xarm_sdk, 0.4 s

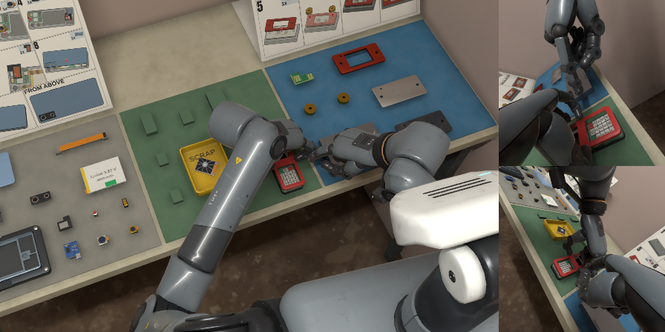R 420 -92 75, 1 1 -100, 82 57 1, 0, tips 35 77 94, 30 110 121, 6 40 65, -13 38 59. L 495 0 25, 1 0 -100, -27 96 0, 25, tips 17 -18 108, 27 -75 109, 6 -45 64, -14 -43 57. Base. Camera -57 234 1087, 46 -14 -88, -24 -97 2
right.set_servo_cartesian([419.6, -92.3, 74.6, 179.4, 0.0, 124.7])
right.set_gripper_position(0)
right.move_thumb(35.5, 77.1, 94.3)
right.move_index(29.5, 110.2, 121.0)
right.move_middle(5.6, 40.2, 64.5)
right.move_ring(-13.0, 37.8, 59.4)
left.set_servo_cartesian([494.5, 0.2, 25.4, -179.9, 0.6, -164.6])
left.set_gripper_position(225)
left.move_thumb(16.9, -18.0, 108.0)
left.move_index(26.5, -75.0, 109.3)
left.move_middle(5.6, -44.9, 63.8)
left.move_ring(-13.5, -42.8, 57.1)
base.move(0.0, 0.0, 0.0)

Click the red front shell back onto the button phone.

right.set_servo_cartesian([420.0, -92.4, 74.5, 179.4, 0.0, 124.7])
right.move_thumb(35.4, 77.1, 94.2)
right.move_index(29.1, 110.2, 121.0)
right.move_middle(5.6, 40.4, 64.1)
right.move_ring(-12.8, 37.9, 59.3)
left.set_servo_cartesian([495.0, 0.3, 20.4, -179.9, 0.5, -164.6])
left.set_gripper_position(90)
left.move_thumb(17.9, -24.3, 106.7)
left.move_index(26.6, -68.5, 107.4)
left.move_middle(5.6, -44.6, 63.8)
left.move_ring(-13.4, -42.7, 57.3)
base.move(0.2, 0.0, 0.0)
